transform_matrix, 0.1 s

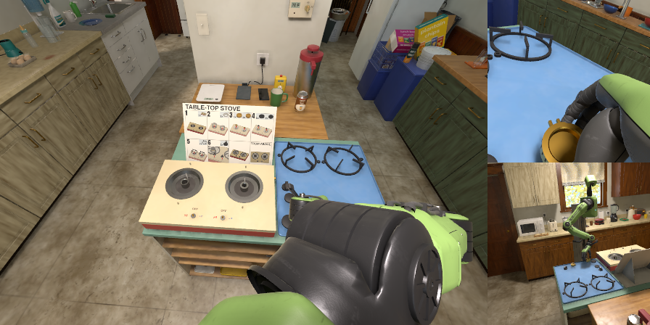R 185 -504 922, 24 -22 -95, -50 -86 7, 47, tips 13 15 124, 24 77 126, 5 77 125, -11 43 56. Base. Head -45 50. Camera 104 -55 1632, 46 -45 -77, -71 -71 0
matrix: 0.833 -0.500 0.236 0.185 -0.457 -0.863 -0.216 -0.504 0.312 0.072 -0.947 0.922; gripper: 0.047; thumb: 0.013 0.015 0.124; index: 0.024 0.077 0.126; middle: 0.005 0.077 0.125; ring: -0.011 0.043 0.056
base: 0.000 0.000 0.000
head: -0.783 0.871

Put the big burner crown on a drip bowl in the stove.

matrix: 0.833 -0.500 0.236 0.231 -0.449 -0.861 -0.239 -0.508 0.323 0.093 -0.942 0.939; gripper: 0.033; thumb: 0.016 0.053 0.114; index: 0.022 0.057 0.122; middle: 0.005 0.057 0.119
